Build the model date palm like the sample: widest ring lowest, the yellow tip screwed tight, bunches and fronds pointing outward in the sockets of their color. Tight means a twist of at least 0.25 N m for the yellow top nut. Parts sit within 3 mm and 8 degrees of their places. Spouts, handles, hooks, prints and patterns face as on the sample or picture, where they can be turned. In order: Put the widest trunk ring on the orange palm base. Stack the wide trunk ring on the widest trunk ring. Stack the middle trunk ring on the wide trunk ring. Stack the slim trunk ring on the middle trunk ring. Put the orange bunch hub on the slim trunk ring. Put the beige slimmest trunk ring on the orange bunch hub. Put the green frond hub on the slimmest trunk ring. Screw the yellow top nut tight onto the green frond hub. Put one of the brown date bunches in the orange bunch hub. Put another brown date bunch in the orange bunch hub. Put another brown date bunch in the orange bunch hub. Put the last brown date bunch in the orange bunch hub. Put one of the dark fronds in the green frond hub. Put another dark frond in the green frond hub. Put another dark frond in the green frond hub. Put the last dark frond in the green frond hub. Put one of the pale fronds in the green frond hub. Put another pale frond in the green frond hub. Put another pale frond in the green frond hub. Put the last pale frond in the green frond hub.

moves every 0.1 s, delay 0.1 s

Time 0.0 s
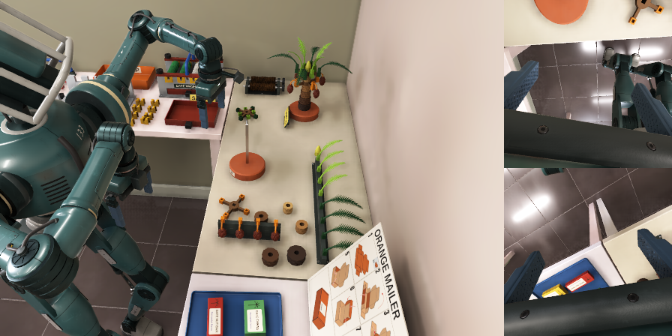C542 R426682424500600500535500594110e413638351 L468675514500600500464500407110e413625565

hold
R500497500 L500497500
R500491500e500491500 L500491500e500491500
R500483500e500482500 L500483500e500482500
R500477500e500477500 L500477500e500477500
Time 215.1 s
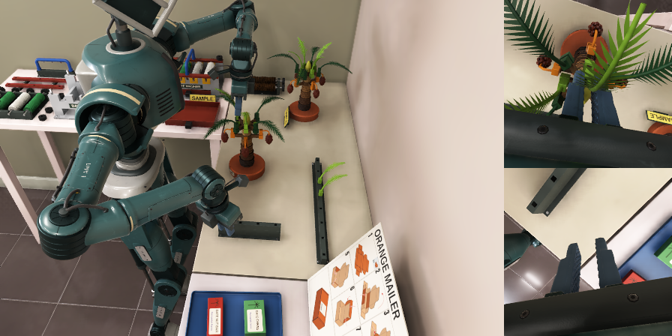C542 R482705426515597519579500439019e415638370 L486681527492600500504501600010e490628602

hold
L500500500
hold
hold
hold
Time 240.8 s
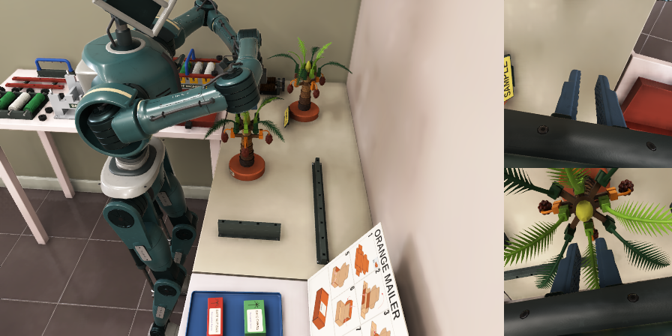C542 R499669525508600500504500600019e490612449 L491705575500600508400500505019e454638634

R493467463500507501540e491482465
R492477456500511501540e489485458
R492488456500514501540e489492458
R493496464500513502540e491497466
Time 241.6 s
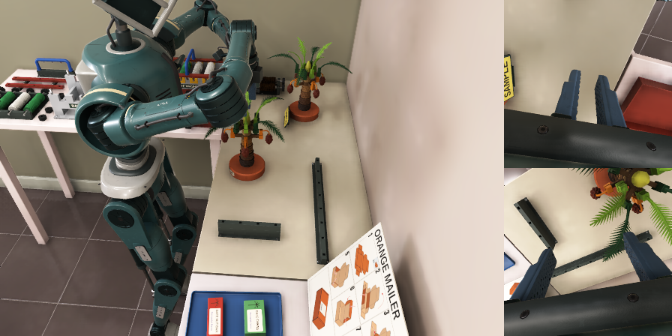C542 R494657497505600499532499595089e482606421 L491705575500600508400500505019e454638634

R491511455500523502500 L500500500500500500540
R490516449501527502500 L500500500500500500540
R490520449501529502500e472512452 L500500500500500500540
R491523450502530503500e468513455 L500500500500500500540
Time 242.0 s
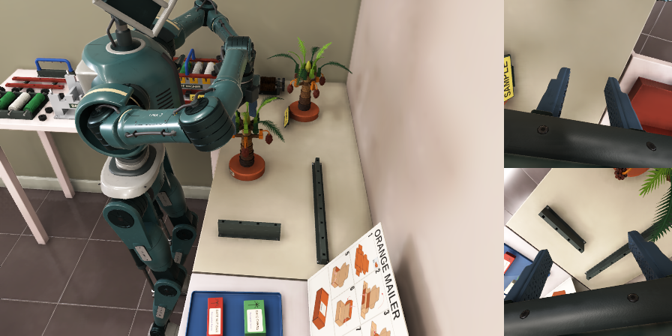C542 R490663478502600499563499578090e473611402 L491705575500600507400500505051e453638634

R491526452502531503500 L500500500500500500534
R491530453502531502500
R491533455501530501500
R491535456502529501500
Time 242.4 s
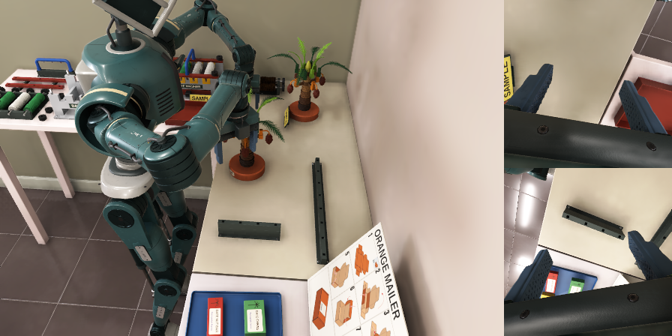C542 R487674457499600502591500541090e457620384 L491705575500600507400500505088e454638634

R492536457502528501500
R493536458502526501500
R493536459501524500500
R493536461501520500500
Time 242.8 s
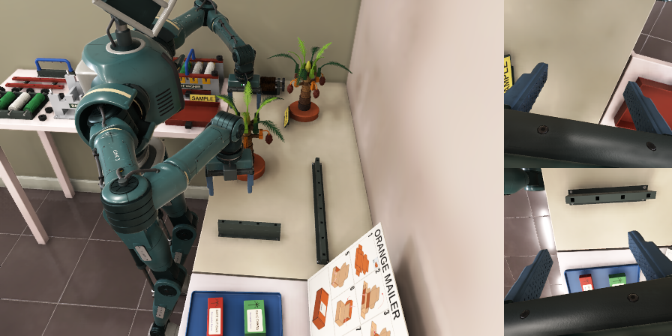C542 R483690439500600506600500501090e437632373 L491705575500600507400500505090e454638634

R493534466501516500500
R496528476500511500500
R498520486500507499500
R499510494
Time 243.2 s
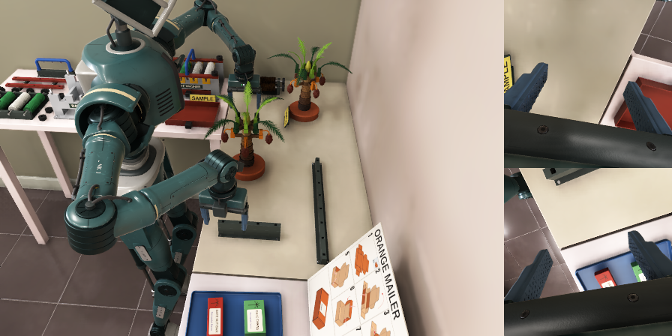C542 R481703426501600507598500480090e426637371 L491705574500600507400500505090e454638634

R499503498500501500500
hold
hold
hold
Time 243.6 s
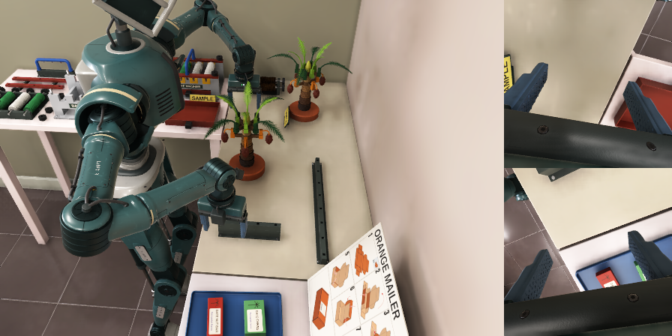C542 R481705425502600508598500478090e425637371 L491705575500600507400500505090e454638634

hold
hold
hold
hold
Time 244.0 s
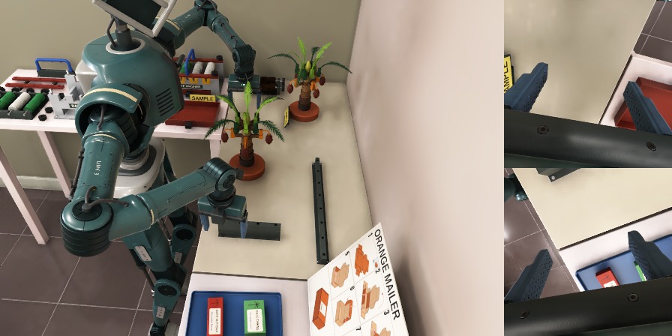C542 R481705425502600508598500478090e425637371 L491705575500600507400500505090e454638634

hold
hold
hold
hold
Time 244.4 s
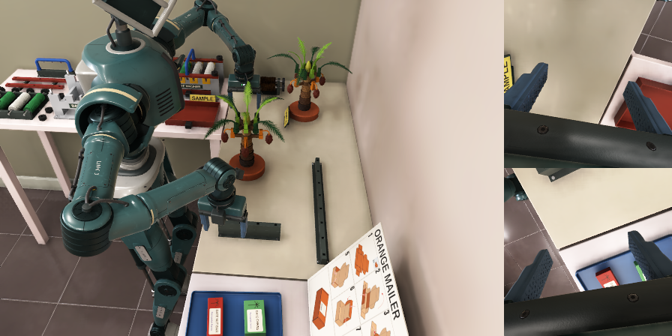C542 R481705425502600508598500478090e425637371 L491705575500600507400500505090e454638634

done
